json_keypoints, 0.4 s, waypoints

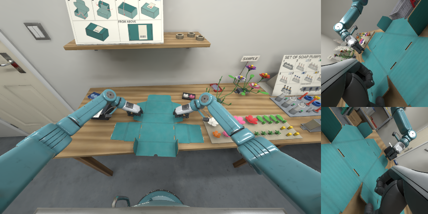R 560 -115 27, 22 9 -97, 2 100 9, 9, tips 17 15 107, 20 35 72, 6 44 74. L 571 147 29, 21 -11 -97, 6 99 -10, 9, tips 17 -15 108, 20 -35 72, 6 -43 74. Base. Head 0 48. Camera 146 0 585, 67 0 -74, 0 -100 0
{"right": {"points": [534.2, -125.6, 143.4, 559.9, -129.6, 25.3, 560.5, -100.4, 28.1], "thumb": [16.9, 15.3, 107.5], "index": [20.2, 35.5, 72.3], "middle": [6.1, 43.6, 74.1]}, "left": {"points": [545.9, 160.5, 145.1, 571.7, 161.5, 27.0, 569.9, 132.4, 30.1], "thumb": [16.7, -15.1, 107.5], "index": [19.6, -35.3, 72.0], "middle": [6.1, -43.5, 74.3]}, "base": [0.0, 0.0, 0.000], "head": [0.001, 0.836]}

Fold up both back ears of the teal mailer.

{"right": {"points": [536.8, -99.4, 166.2, 561.5, -102.3, 48.0, 563.0, -75.2, 50.8], "thumb": [16.2, 17.3, 106.5], "index": [20.4, 35.3, 72.8], "middle": [6.1, 43.2, 74.1]}, "left": {"points": [544.6, 133.0, 166.4, 569.6, 134.4, 48.3, 569.0, 106.8, 51.0], "thumb": [15.9, -17.2, 106.9], "index": [19.2, -35.0, 72.1], "middle": [6.1, -43.5, 74.4]}, "base": [0.0, 0.1, 0.000], "head": [0.000, 0.833]}
